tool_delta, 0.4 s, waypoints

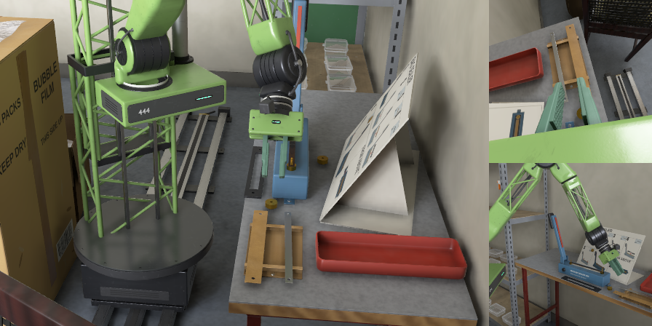R 75 649 1179, -5 74 -67, -100 0 8, 24. Base. Camera 757, 1 46 89, 100 -2 0

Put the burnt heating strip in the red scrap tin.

R377470395499505500500 B500500500
